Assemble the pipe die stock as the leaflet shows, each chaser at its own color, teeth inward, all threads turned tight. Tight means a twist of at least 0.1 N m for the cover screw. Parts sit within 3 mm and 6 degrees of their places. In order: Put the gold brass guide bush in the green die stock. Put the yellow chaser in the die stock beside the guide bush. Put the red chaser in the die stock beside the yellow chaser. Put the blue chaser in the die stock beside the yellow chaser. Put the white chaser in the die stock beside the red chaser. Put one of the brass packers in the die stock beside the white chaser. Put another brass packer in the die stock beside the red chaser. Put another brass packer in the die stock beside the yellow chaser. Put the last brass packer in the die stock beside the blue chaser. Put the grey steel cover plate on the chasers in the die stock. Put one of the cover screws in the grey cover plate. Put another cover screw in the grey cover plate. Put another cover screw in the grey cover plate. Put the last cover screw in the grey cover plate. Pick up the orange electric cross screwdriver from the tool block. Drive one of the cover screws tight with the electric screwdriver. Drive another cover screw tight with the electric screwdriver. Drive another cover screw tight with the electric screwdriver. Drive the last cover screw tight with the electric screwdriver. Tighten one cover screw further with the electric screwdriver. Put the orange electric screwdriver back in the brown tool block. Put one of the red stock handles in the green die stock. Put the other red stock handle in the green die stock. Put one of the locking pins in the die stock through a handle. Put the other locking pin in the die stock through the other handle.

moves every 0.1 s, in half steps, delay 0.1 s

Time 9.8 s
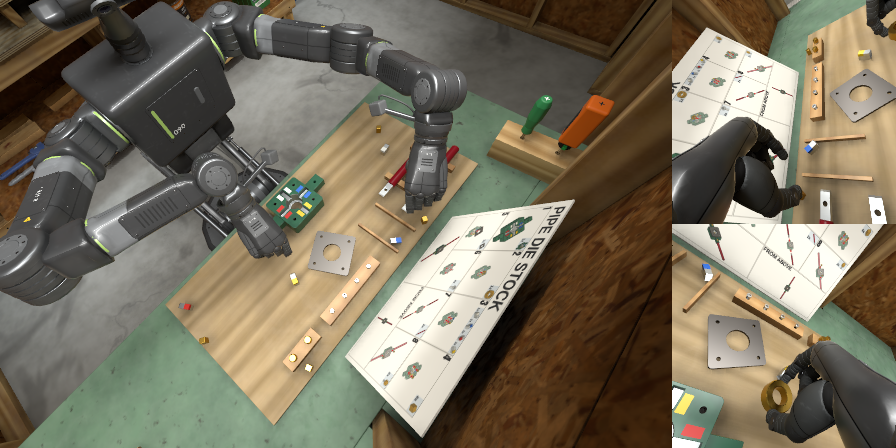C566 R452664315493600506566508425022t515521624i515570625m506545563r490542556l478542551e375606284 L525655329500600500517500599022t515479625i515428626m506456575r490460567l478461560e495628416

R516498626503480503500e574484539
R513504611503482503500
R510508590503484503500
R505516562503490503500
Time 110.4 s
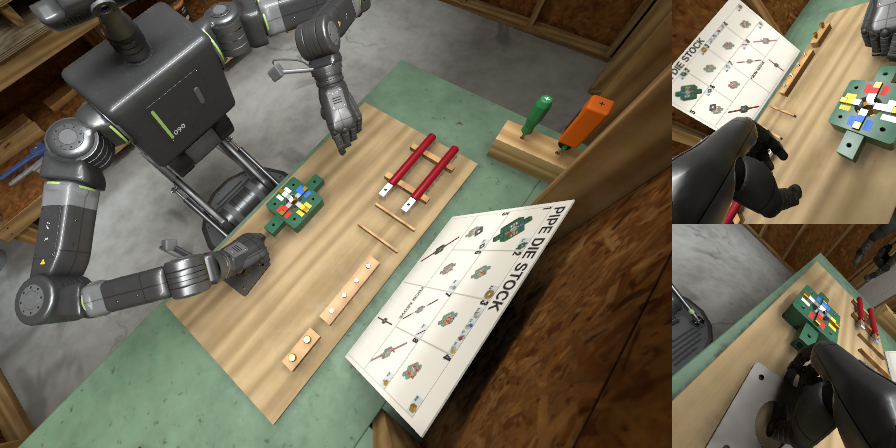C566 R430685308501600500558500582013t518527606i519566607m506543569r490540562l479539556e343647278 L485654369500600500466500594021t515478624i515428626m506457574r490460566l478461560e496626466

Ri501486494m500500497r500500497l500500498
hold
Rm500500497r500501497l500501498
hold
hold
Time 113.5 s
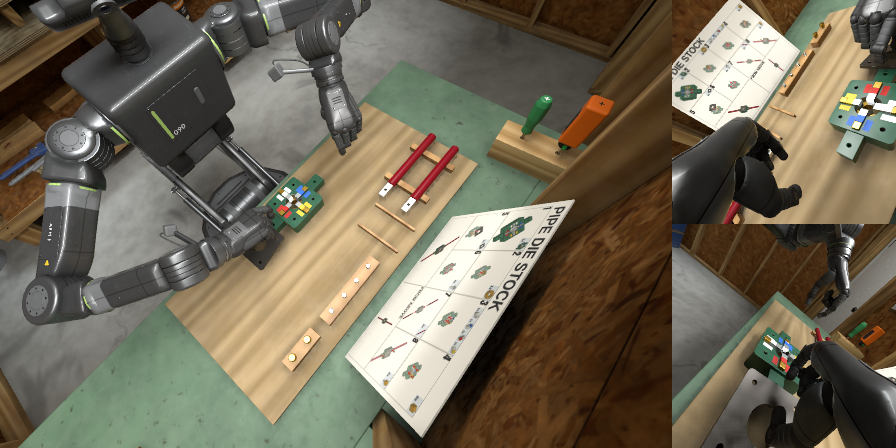C566 R438670321521595524560469573026t517518607i516575608m506544567r490541559l478540554e342649278 L485654369500600500466500594021t515478624i515428626m506457574r490460566l478461560e496626466

Rm500500506l500500503
Rm500500504l500500503
Rm500501503r500500502
Rr500500502
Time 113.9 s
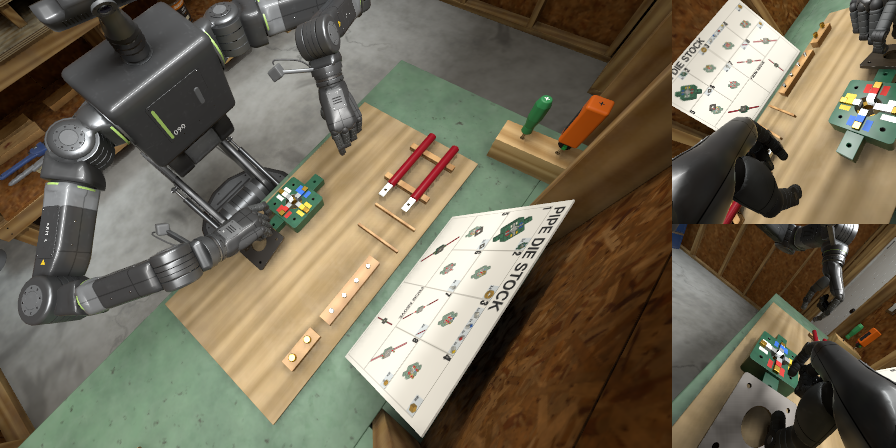C566 R438668320520595524561469573029t516517607i516578608m506544574r490541564l478540558e342648278 L485654369500600500466500594021t515478624i515428626m506457574r490460566l478461560e496626466

Rt500499501i500501502
Rt501495508i500506510m499501511
Rt502487515i502517516m498509532l501500501
Rt498478515i504523513m499537547r500499501
Rt498478508i506519506m501559538
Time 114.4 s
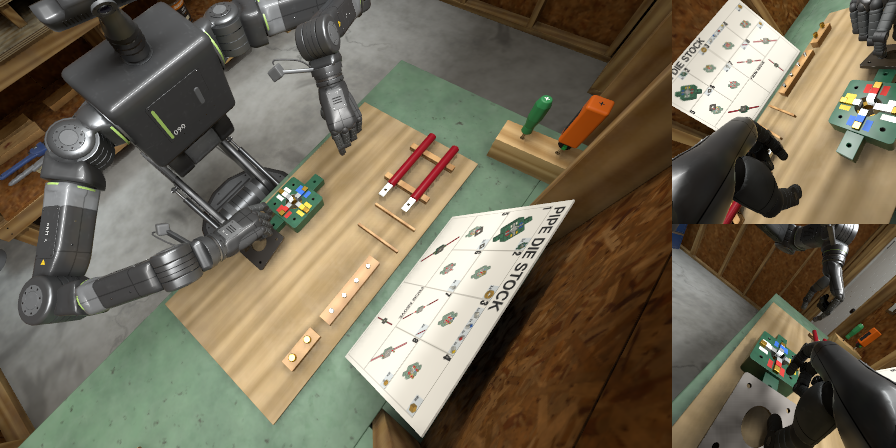C566 R438668320520595524561469573046t518508619i517591622m505547597r490541565l479539558e342649278 L485654369500600500466500594021t515478624i515428626m506457574r490460566l478461560e496626466

Rt499486502i506509501m502546518l500500501
Rt500493499i504503500m502528502
Rm500511499
hold
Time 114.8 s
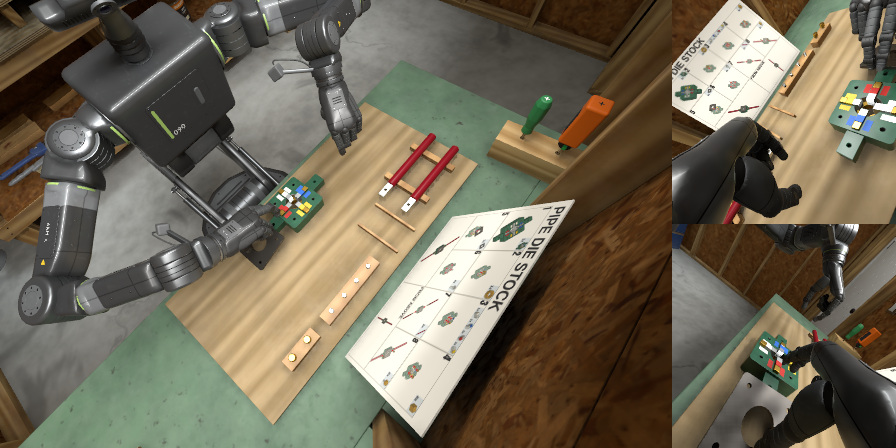C566 R438668320520595524561469573096t516489623i523606624m506602625r490540566l478539559e342649278 L485654369500600500466500594021t515478624i515428626m506457574r490460566l478461560e496626466

Rt500501500m500499500
Rt500506501i500494501m500492500
R499500502t500512501i500489501m500488500
R500502503t499515501i500488501m500488500
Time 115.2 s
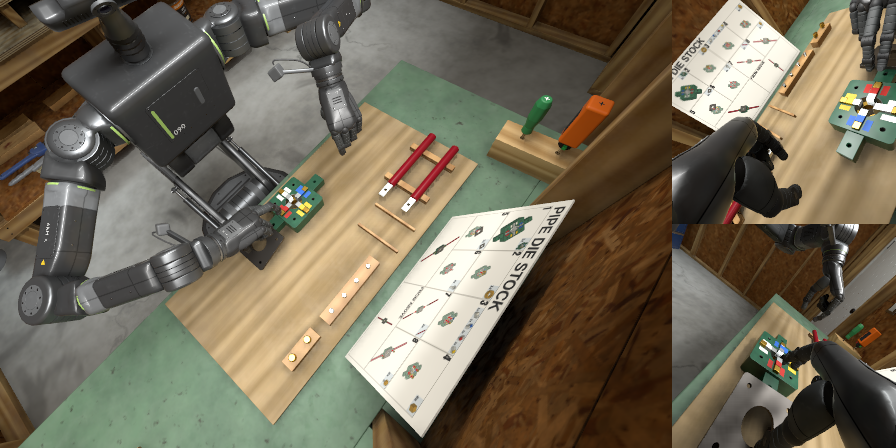C566 R438668320520595524561469573094t516492624i523602625m506600625r490540566l478539559e342649278 L485654369500600500466500594021t515478624i515428626m506457574r490460566l478461560e496626466

R499504504t499513500i500488500m500488500
R499504504503502500500t500512500i500489500m500488500
R497506503t500513500i500489500m500488500
R499504502t500511500i500489500m500489500
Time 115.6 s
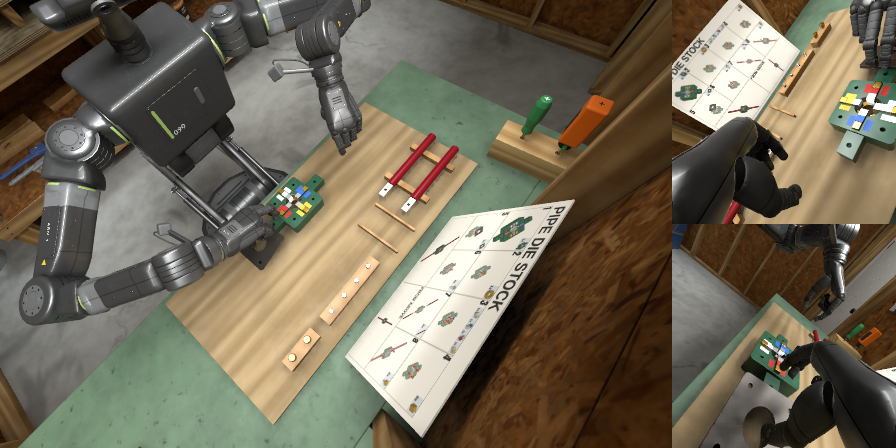C566 R438669321521595525561468572062t515509624i523586626m506585625r490540566l478539559e342649278 L485654369500600500466500594021t515478624i515428626m506457574r490460566l478461560e496626466

R499504504t500504500i500494500m500495500
R502506507t500502500i500495500m500496500
R505510510t500499500i500499500m500499500
R505514507t500507499i500496499m500496499r500500499l500500499
